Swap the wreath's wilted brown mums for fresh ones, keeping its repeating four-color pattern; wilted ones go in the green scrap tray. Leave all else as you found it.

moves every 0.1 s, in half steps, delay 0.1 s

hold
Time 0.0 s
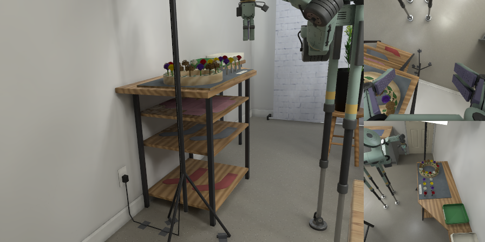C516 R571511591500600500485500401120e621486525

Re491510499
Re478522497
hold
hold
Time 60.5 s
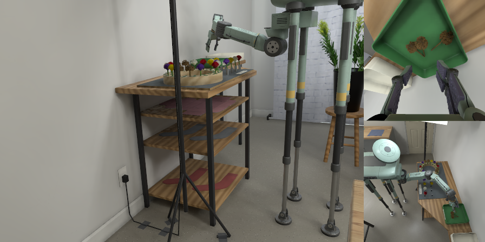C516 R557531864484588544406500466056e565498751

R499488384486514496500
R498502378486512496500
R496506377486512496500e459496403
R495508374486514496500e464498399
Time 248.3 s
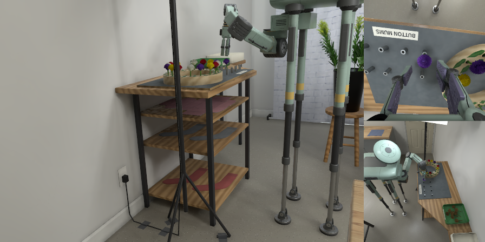C516 R566532727490599504460500408056e571498638

R498558499
R499562497
R501556498
R500542500
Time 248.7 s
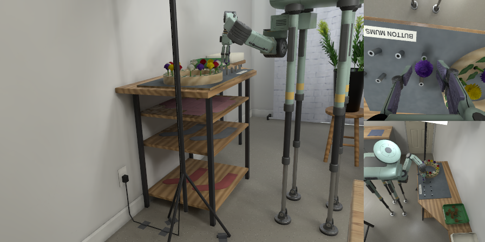C516 R566544726490599504460500408056e570503636

R500524500
Re504498498
hold
hold
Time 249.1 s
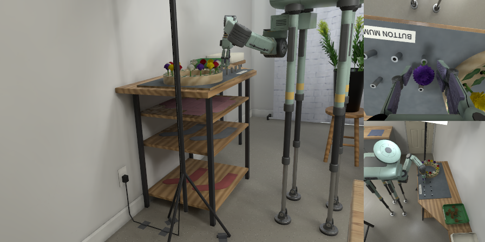C516 R566548726490599504460500408056e570506636

R500500500500500500476
hold
hold
hold
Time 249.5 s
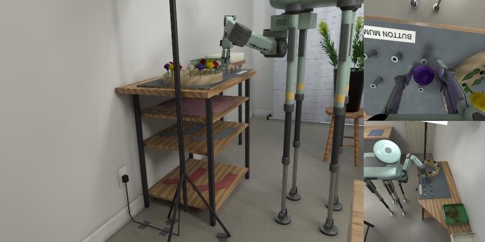C516 R566548726490599504460500408046e570506635

hold
hold
hold
R500500500500500500494
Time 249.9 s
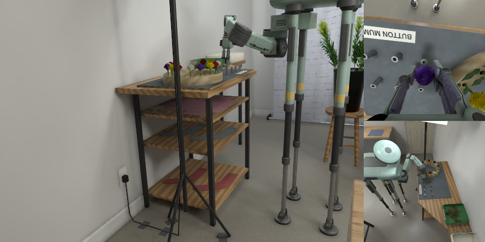C516 R566548726490599504460500408035e570506635

hold
hold
R499496502
R500480500500500500496
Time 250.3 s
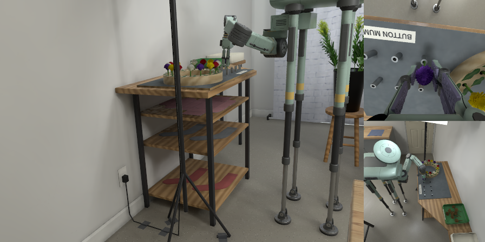C516 R566548726490599504460500408033e570506635

R500458500500500500509
R500428500500500500490
R500408500
R500398500500500500509e509450516
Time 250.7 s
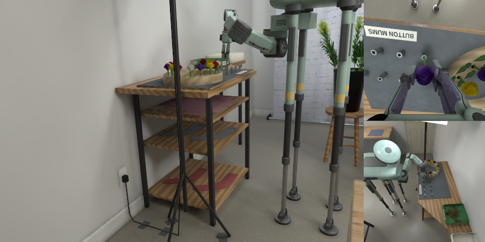C516 R566537727490599504460500408033e570502636

R500402500e512448515
R500422500
R500444500
R500474500
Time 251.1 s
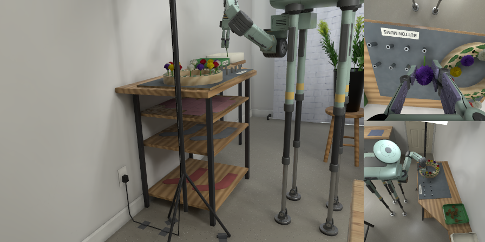C516 R566519726490599504460500408033e572493639

hold
hold
hold
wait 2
R478500497500494500500
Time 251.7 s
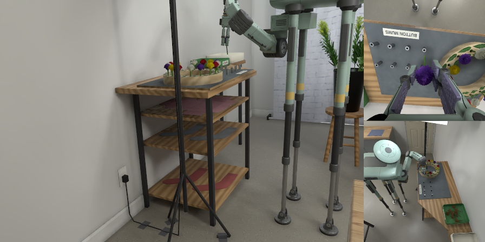C516 R566517726490599504460500408033e572491640

R454500493502488501500
R427500490502478504500
R410500488501472506500
R396500486501468506500e501494503
